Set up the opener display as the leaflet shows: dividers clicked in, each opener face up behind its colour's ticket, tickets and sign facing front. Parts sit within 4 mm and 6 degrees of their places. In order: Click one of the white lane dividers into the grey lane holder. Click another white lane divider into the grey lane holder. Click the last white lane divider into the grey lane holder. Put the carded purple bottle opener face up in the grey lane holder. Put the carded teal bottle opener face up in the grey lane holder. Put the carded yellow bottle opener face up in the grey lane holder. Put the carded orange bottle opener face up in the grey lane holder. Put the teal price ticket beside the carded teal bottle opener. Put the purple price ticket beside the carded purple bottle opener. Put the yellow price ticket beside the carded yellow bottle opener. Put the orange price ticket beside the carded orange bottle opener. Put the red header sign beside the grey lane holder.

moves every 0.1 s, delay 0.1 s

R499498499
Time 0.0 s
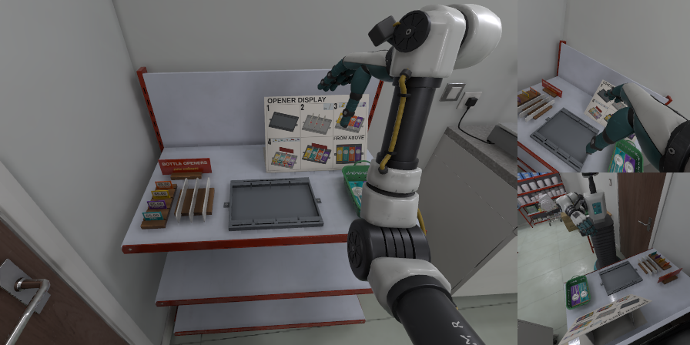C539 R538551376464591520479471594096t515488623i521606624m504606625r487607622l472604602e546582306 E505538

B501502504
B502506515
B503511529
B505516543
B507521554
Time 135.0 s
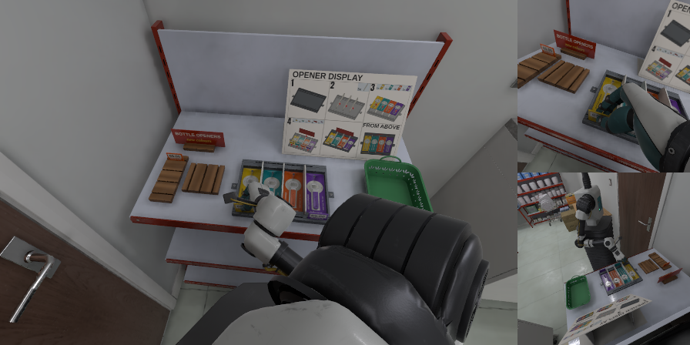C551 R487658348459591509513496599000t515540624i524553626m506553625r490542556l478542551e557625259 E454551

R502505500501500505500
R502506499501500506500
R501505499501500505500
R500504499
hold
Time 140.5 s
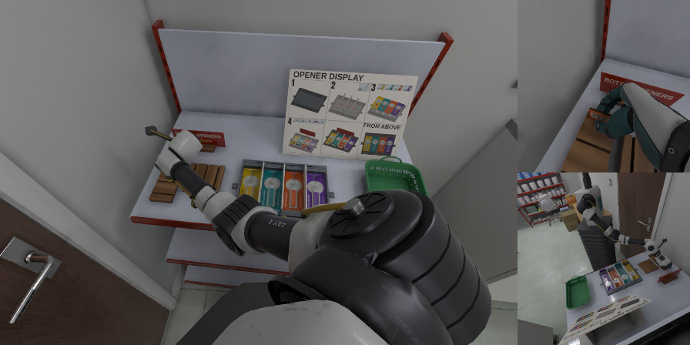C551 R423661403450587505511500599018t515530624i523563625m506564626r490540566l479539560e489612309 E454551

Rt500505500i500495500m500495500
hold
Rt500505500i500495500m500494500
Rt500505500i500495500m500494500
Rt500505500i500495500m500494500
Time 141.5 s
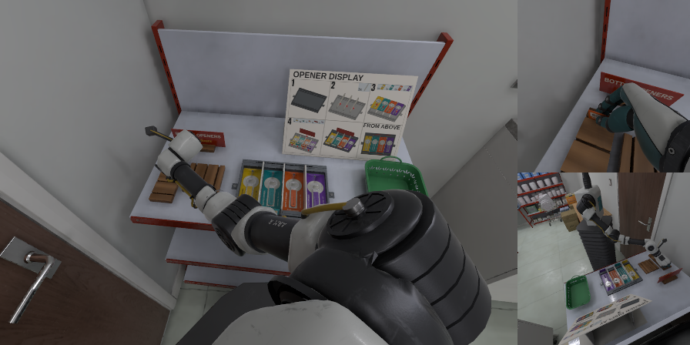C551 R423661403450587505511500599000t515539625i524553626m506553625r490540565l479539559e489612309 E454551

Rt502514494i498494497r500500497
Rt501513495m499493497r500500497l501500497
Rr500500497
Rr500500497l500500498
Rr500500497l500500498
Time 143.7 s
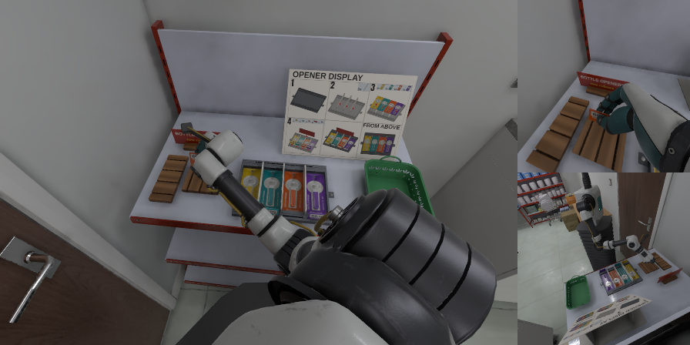C551 R449644387442581504510503599000t515540624i523554625m506553625r490543556l478541551e520627297 E454551

hold
hold
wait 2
R500499500
hold
hold
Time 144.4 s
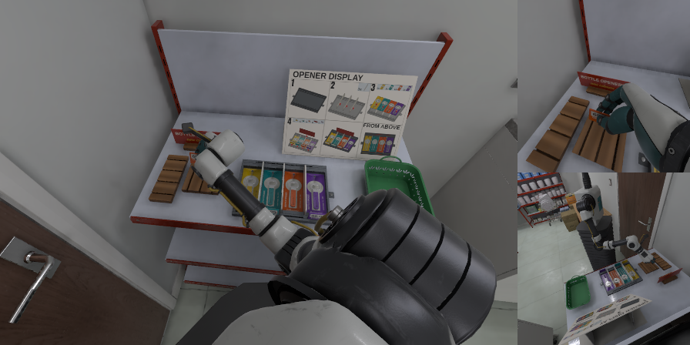C551 R449645387441581503510503599000t515540624i523554625m506553625r490543556l478541551e521627297 E454551

hold
B500500499
B504497490
B510491473
B515484456
B519480444
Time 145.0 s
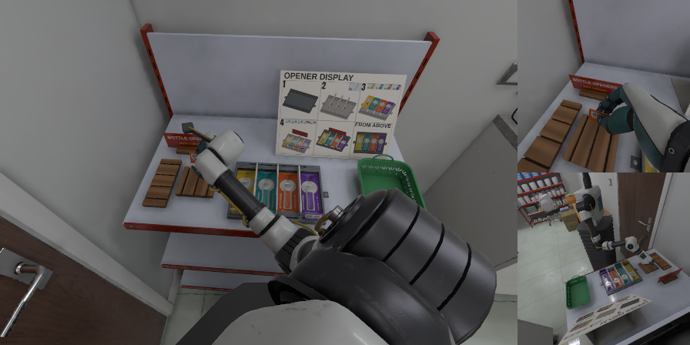C551 R449644388441581504510502599000t515540624i523554625m506553625r490543556l478541551e520627298 E454551

R500501502 B521478439
B520480443
B516483452
B511489468
B504496487
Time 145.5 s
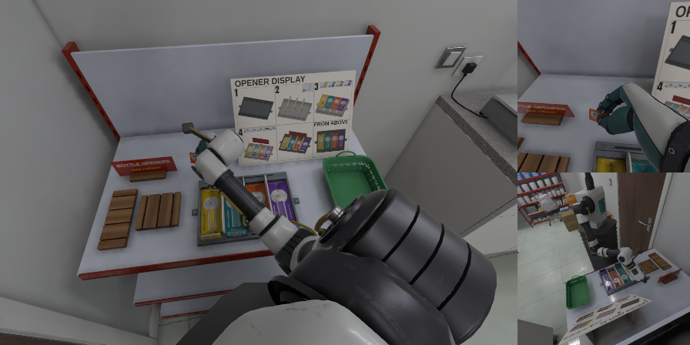C551 R449645386441581503510503599000t515540624i523554625m506553625r490543556l478541551e520627295 E454551

hold
hold
hold
hold
hold
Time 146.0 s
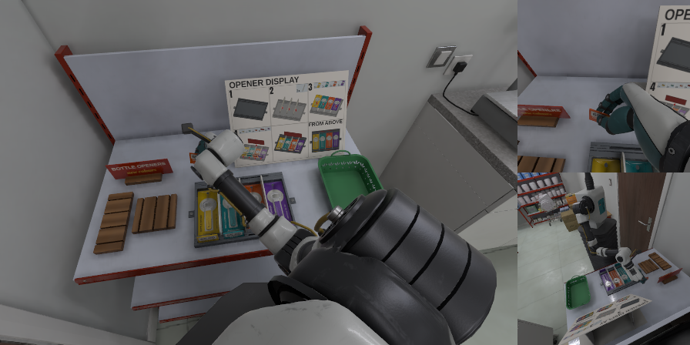C551 R449645387441581503510503599000t515540624i523554625m506553625r490543556l478541551e521627297 E454551

hold
hold
hold
E503501
E520503
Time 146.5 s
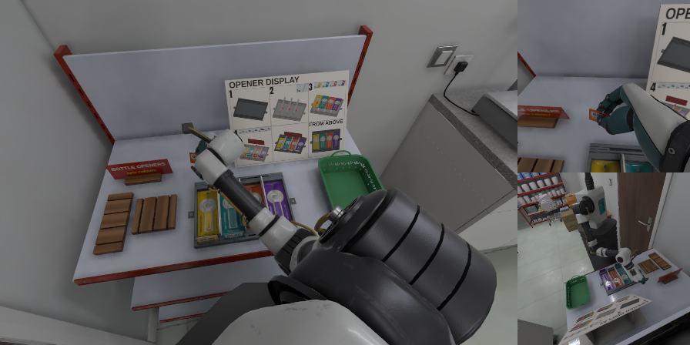C551 R449645387441581503510503599000t515540624i523554625m506553625r490543556l478541551e521627297 E454551

E547505
E569508
E571508
E551506
hold
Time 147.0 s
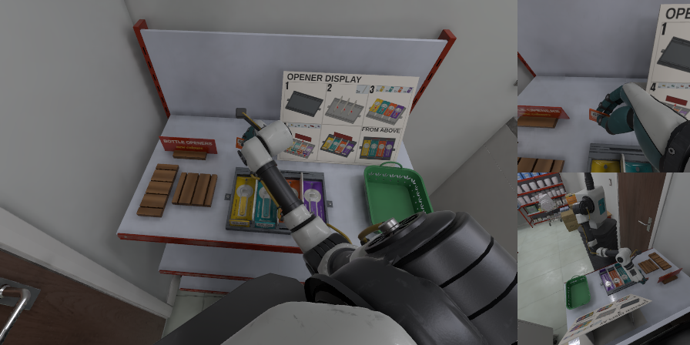C553 R492644394444581519536503593000t515540624i523554625m506553625r490543556l478541551e537627289 E469553

hold
hold
hold
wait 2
R502494495501501500500
R507490488503501500500
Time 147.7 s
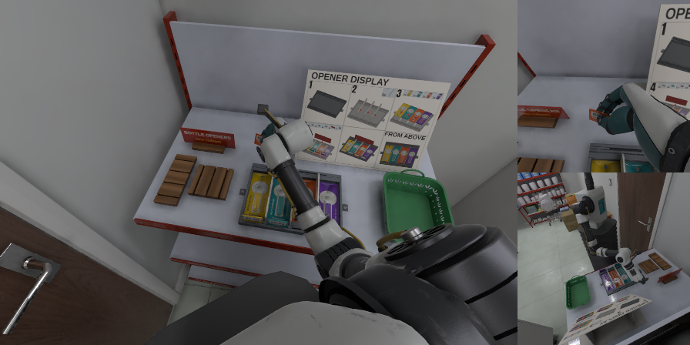C553 R502644395446581522542503591000t515540624i523554625m506553625r490543556l478541551e540627286 E473553

R515489473505502500500
R523491460507503499500
R528494448509504499500
R530497442509504499500
R530500438508502498500
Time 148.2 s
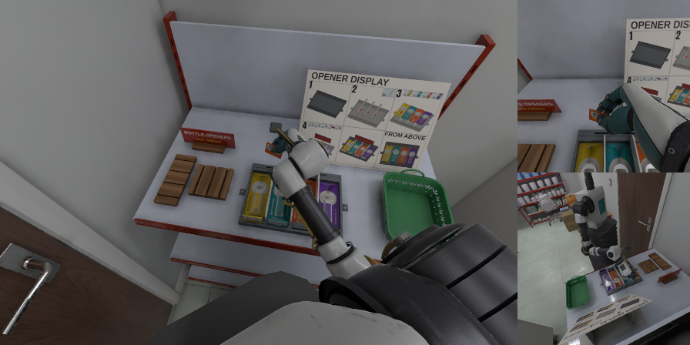C553 R513641375449578535547491588000t515540624i523554625m506553625r490543556l478541551e556629264 E473553

R528501438506500497500
R525503437504499497500
R522505438503498497500
R519507438501495497500
R515509438498492496500t501512496i498492497
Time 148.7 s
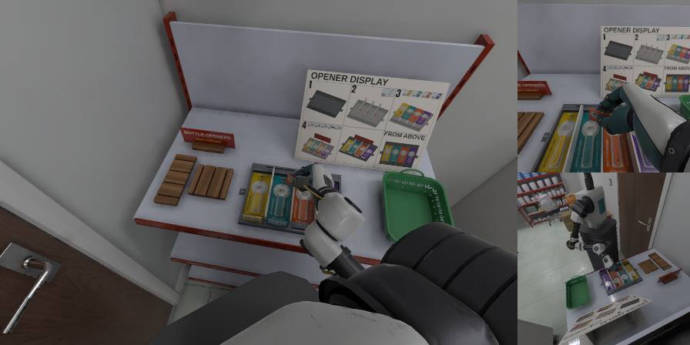C553 R526643345452578540544483588000t515540624i523554625m506553625r490543556l478541551e578615234 E473553

R510512439494489495500
R505516442491487495500
R499519455490487496500
R495519469491488497500
R493517485494492498500
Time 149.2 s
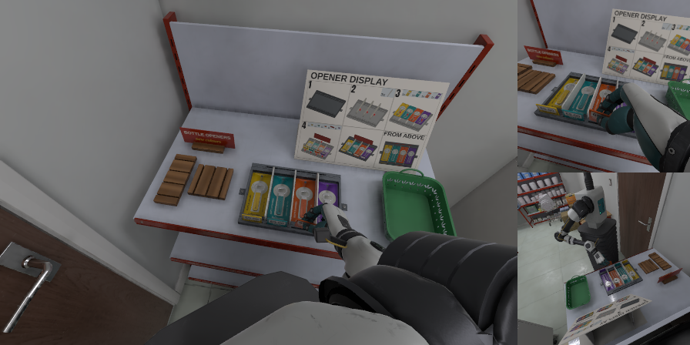C553 R529651319452585520525492596000t515540624i523553625m506553625r490543556l478541551e587599219 E473553

R495514493496496499500
R496508498
R498503499499499500500
hold
hold
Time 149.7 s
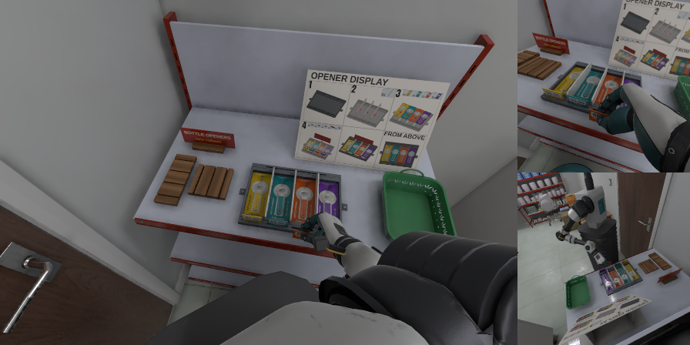C553 R528655317452586515521495598000t515540624i523553625m506553625r490543556l478541551e585600217 E473553

R498499501
hold
hold
R497499502
R496499502
hold
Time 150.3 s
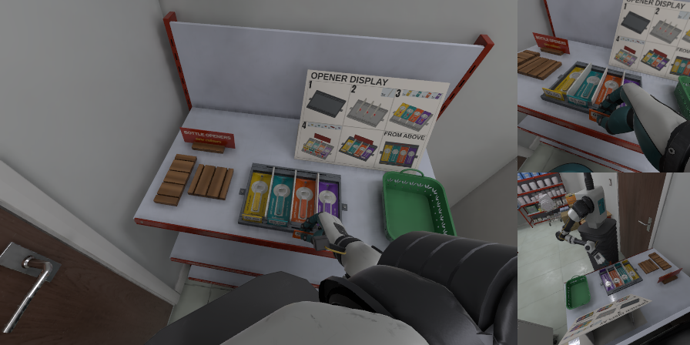C553 R528655317452586515521495598000t515540624i523553625m506553625r490543556l478541551e585600218 E473553

hold
hold
R498499501500500499500
R498499503500500498500
R498499506500500498500
R499499507499500497500
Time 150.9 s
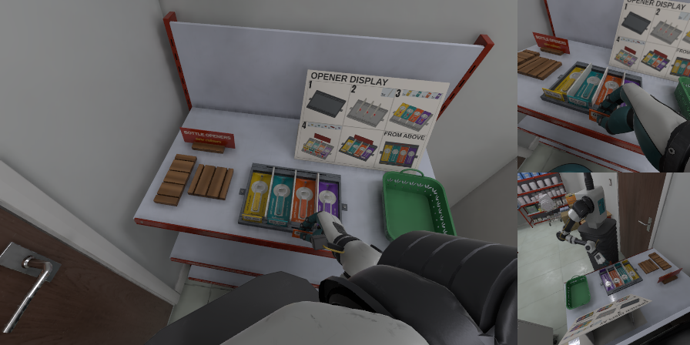C553 R528655318453587515521495598000t515540624i523553625m506553625r490543556l478541551e584602218 E473553

R499499507500499497500
R499499506500499497500
R498500506500499497500
R498499506
R498499506500499497500i499494497m500494497
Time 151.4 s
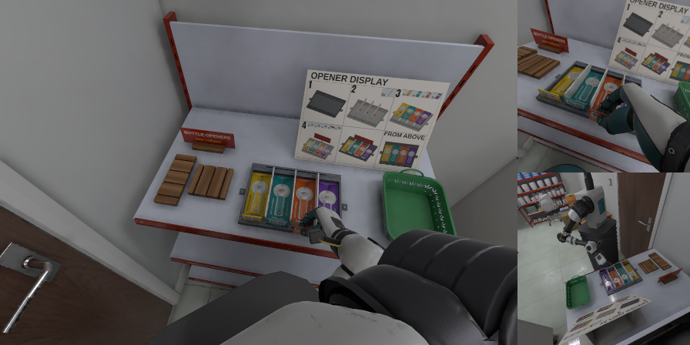C553 R528655321457589514520494598000t515540624i523553625m506553625r490543556l478541551e584604221 E473553

R499499507500499497500
R499499507500499497500
R499499507
R498499506500500498500
R498499504
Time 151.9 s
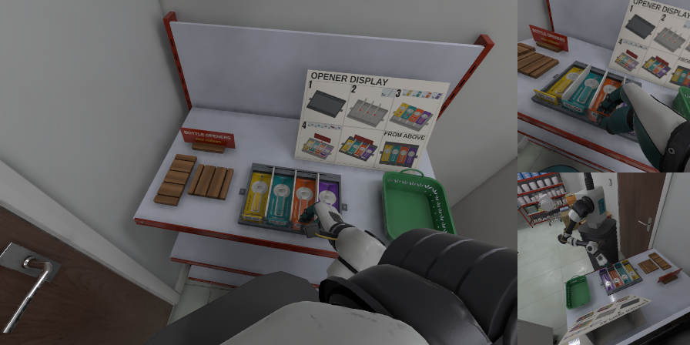C553 R529655324460590514518493598000t515540624i523553624m506553625r490543556l478541551e584606225 E473553

R498499502
R498500501
R498502501
R498502502
R498502502
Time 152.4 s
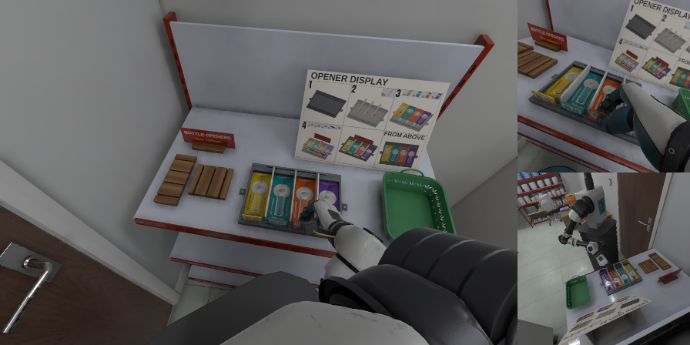C553 R529656325461591514518493598000t515540624i523553624m506553625r490543556l478541551e583607225 E473553

R498502502
R497502501
R497501500
R497501500
R498502500500500501500
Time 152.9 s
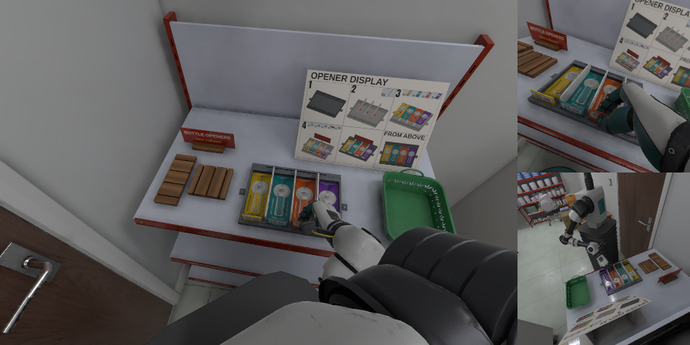C553 R528657325460591514518493598000t515540624i523553624m506553625r490543556l478541551e582608225 E473553

R499504500500500502500
R501505500500500504500
R502505500501500506500
R502505499501500506500
R500505499501500504500
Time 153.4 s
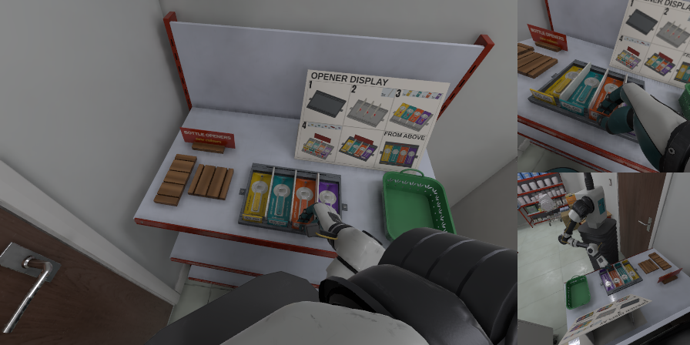C553 R529659325456589514518494598000t515540624i523553624m506553625r490543556l478541551e585606226 E473553

R499503500
hold
hold
Rt500508497i500496499m500496498
Rt500501500i500499500m500499500
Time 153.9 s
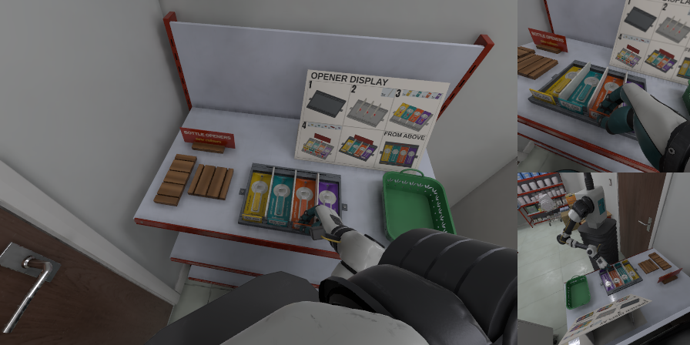C553 R529661325453587515519493598000t515540624i523553624m506553625r490543556l478541551e587604226 E473553

R498498500t500498500i500502500m500502500
Rt500496500i500504500m500504500
R498498500t500493500i500508500m500510500r500499501l500499501
Rt500493500i500507500r500499502
Rr500498506l500499504
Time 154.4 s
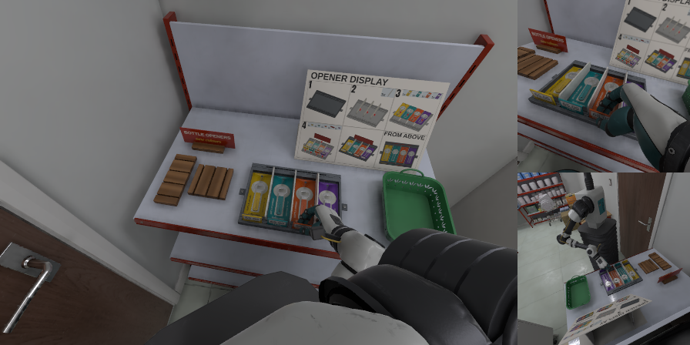C553 R529660325453587515519493598014t515533624i524561625m506562625r490542557l478541551e587604226 E473553

Rr500499504
Ri500501501r500499507l501499506
R498495501
R498488501r500499503l501499504
R495481506500500501500r500500502
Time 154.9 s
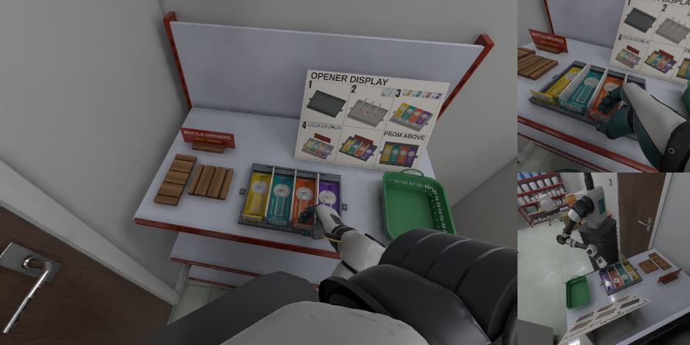C553 R529659325453587515519493598018t515531624i524563626m506564625r490540565l479539558e588603227 E473553

R489476515500500502500
R480477530501500503500
R469482544502499504500
R462489552501499504500
R458492555501499504500
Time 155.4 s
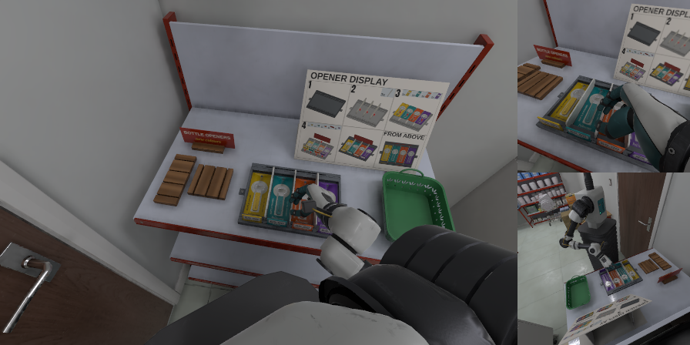C553 R518650341448584516518493598018t515531624i524563626m506564625r490541566l479539559e579616239 E473553

R457493554500500504500
R458493552500500503500
R457492552500500502500
R456491552
R455491550500500500500
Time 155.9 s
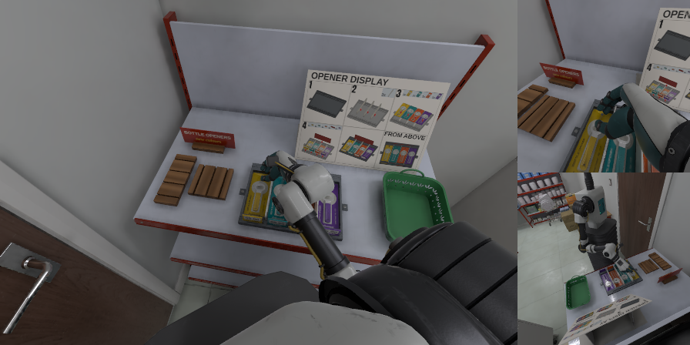C553 R498647367443581515518494598018t515531624i524563626m506564625r490541566l479539559e547631262 E473553

R454491549499500500500
R452490548498500499500
R452488548498500498500
R451488546498500497500
R450488545498500497500
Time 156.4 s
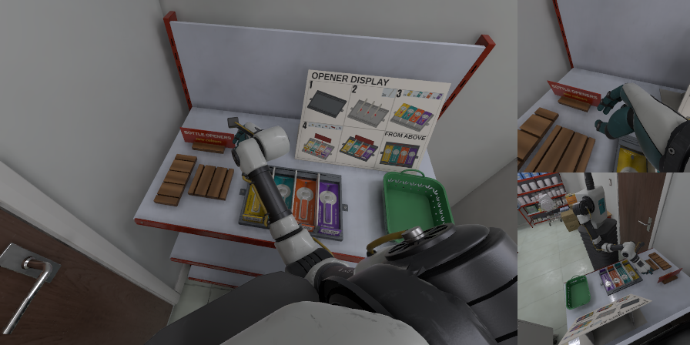C553 R478643389444582512517497598018t515531624i524563626m506564625r490541566l479539559e525628281 E473553

R452488541498500496500
R458489535498501496500
R467492526498501496500
R479497515499501497500
R489500506
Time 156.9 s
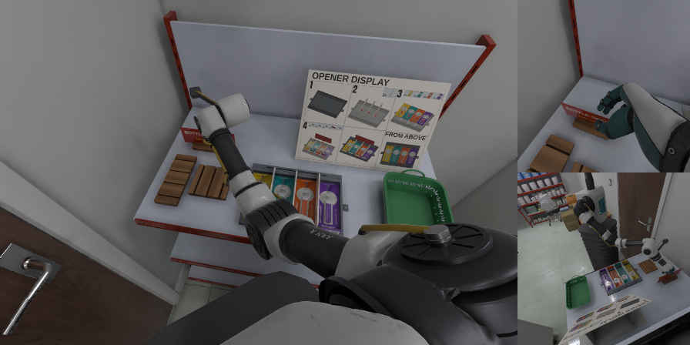C553 R457639407450586508517500599018t515531624i524563626m506564625r490541566l479539559e503611303 E473553

hold
R499498499500500500500
hold
hold
hold
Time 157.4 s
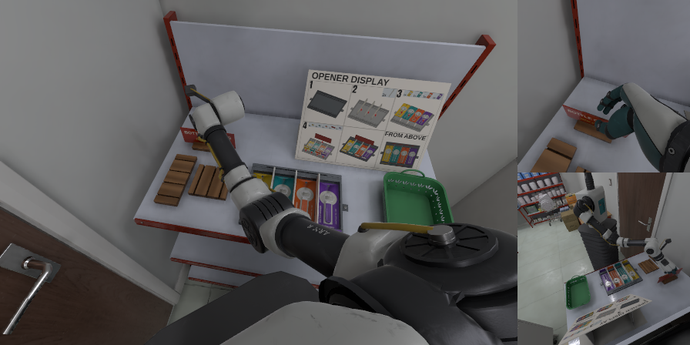C553 R456639407450586508517500599018t515531624i524563626m506564625r490541566l479539559e502610304 E473553

hold
R501498498
R502498497
hold
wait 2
R498506503
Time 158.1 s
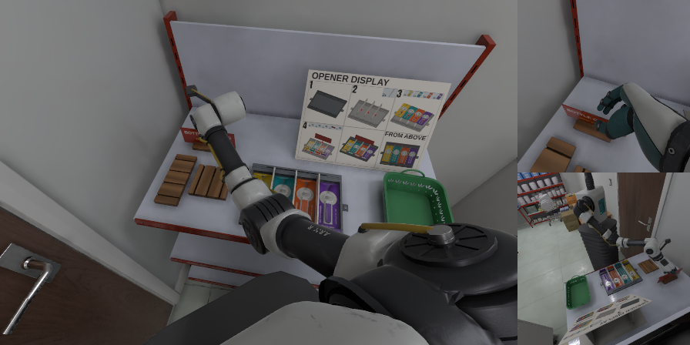C553 R456639407450586508517500599018t515531624i524563626m506564625r490541566l479539559e503610303 E473553

R496514508
R492523509
R489525508
R491524503
R495519500
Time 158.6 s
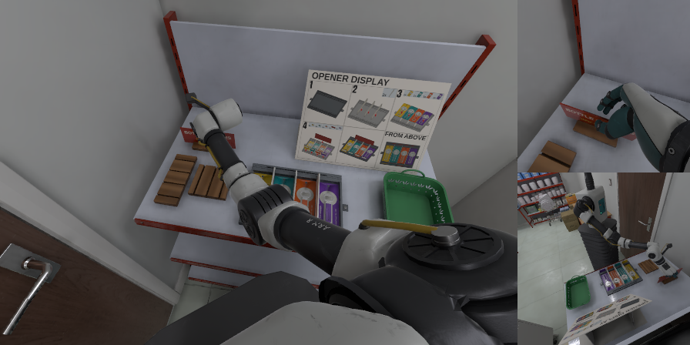C553 R453649411450586508517501599018t515531624i524563626m506564625r490541566l479539559e501607307 E473553

R498510498
hold
hold
R500499499t500504500i500494500m500495500
hold
Rt500504500i500493499m500494499
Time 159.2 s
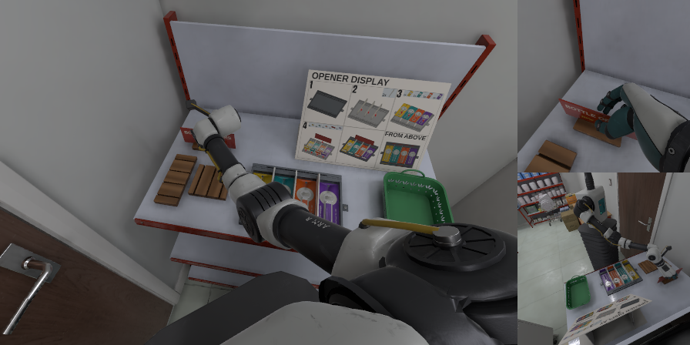C553 R452653411450586508517500599016t515531624i524562626m506563626r490541566l479539559e501606308 E473553

Rt500504500i500493499m500494499
Rt500504500i500494500m500495500
Rt500504500m500496500
Rt500504500m500496500
Rt500504498i499497498m500499499
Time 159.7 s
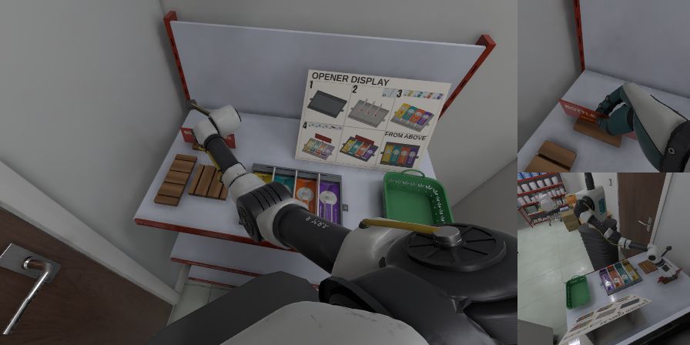C553 R452653411451586508517500599002t515537624i524553626m506554625r490541566l479539559e501606308 E473553

Rt501511496i498493497m499496498r500500497l500501498
Rt501513495i498493497m499496497l501500497
Rr500500497l501500497
Ri498493497m500495498r500500497l501500498
Rr500500497l500500498
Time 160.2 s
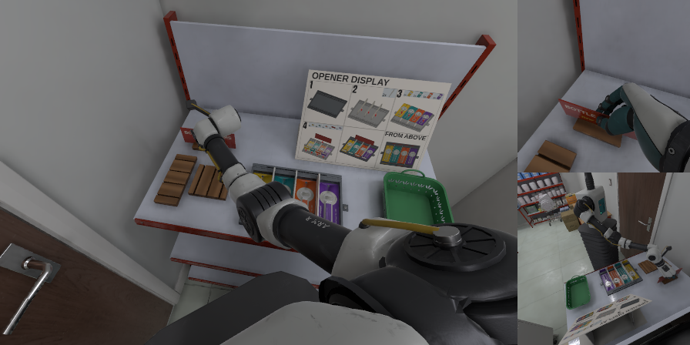C553 R452653411450586508517500599000t515539624i523552625m506553624r490540563l479539557e501606308 E473553

Rr500500497l500500498
hold
Rm500496498r500500497l500501498
R500494498
R500488498
R506483497r499501498l500501498
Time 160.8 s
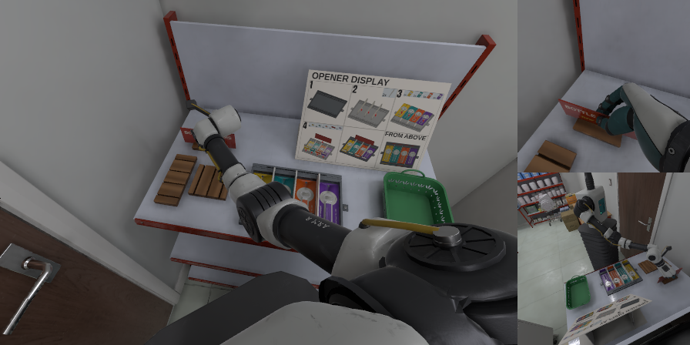C553 R453653411451587508517500599000t515538624i523552625m506552625r491540558l479540553e501606307 E473553

R519482496501500500500
R537487492
R552493488501500501500r500502499l500501499
R560498484501500502500t502513495m499495497
R563499481t502515494i499492497m499494497
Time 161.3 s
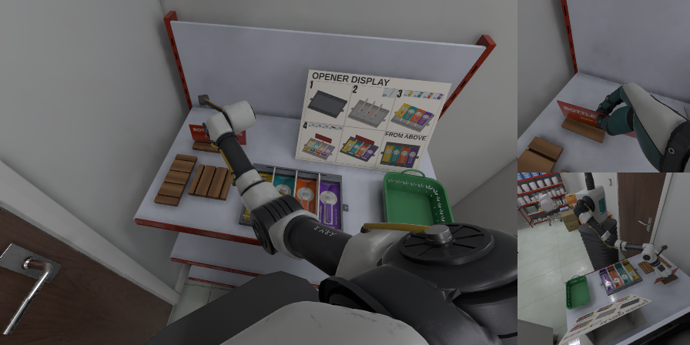C553 R468647408450586510518499598000t515539624i523552625m507552625r490542556l478542551e515617301 E473553

R561499479501500501500t502517493i498491496m499493496
R560498478502500500500t502518493i498490496
R560498476501501500500
R560496474501501499500
R559496472501501499500
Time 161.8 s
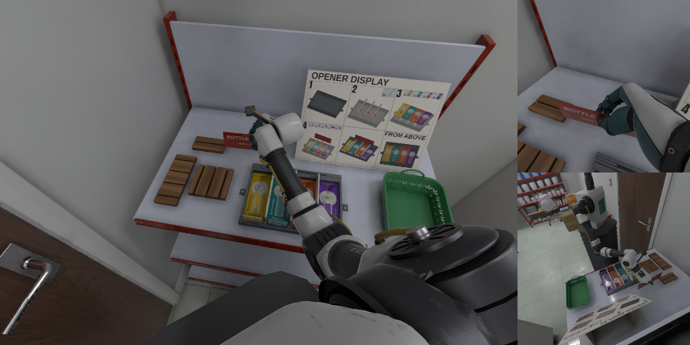C553 R496647399449585512518497598000t515539624i524551625m506552624r490543556l478542551e537624292 E473553

R558495470501501499500
R554495470500502499500
R548496471500502499500
R537498476500501499500
R524501482500500499500t502515495i497492497m500494497
